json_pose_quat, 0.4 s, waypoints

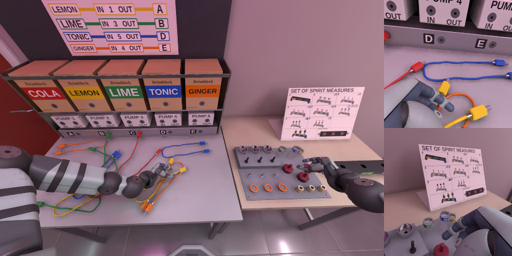R 407 -410 187, 52 37 -77, 58 -82 0, 16, tips 12 19 104, 13 60 106, 5 37 62, -8 34 56. L 444 95 51, 15 -76 -63, -90 -37 23, 16, tips 13 -19 105, 13 -60 105, 5 -36 62, -9 -34 56. Base. Head 0 45. Camera 134 0 649, 71 0 -71, 0 -100 0
{"right": {"position": [0.407, -0.410, 0.187], "rotation": [0.104, -0.897, -0.283, -0.323], "gripper": 0.016, "thumb": [0.012, 0.019, 0.104], "index": [0.013, 0.060, 0.106], "middle": [0.005, 0.037, 0.062], "ring": [-0.008, 0.034, 0.056]}, "left": {"position": [0.444, 0.095, 0.051], "rotation": [0.319, 0.778, -0.461, 0.284], "gripper": 0.016, "thumb": [0.013, -0.019, 0.105], "index": [0.013, -0.060, 0.105], "middle": [0.005, -0.036, 0.062], "ring": [-0.009, -0.034, 0.056]}, "base": [0.000, 0.000, 0.000], "head": [0.001, 0.785]}

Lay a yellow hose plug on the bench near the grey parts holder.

{"right": {"position": [0.408, -0.412, 0.186], "index": [0.012, 0.059, 0.105], "middle": [0.005, 0.037, 0.063], "ring": [-0.009, 0.034, 0.056]}, "left": {"position": [0.469, 0.061, 0.041], "rotation": [0.293, 0.798, -0.460, 0.255], "gripper": 0.017, "middle": [0.005, -0.037, 0.061]}}
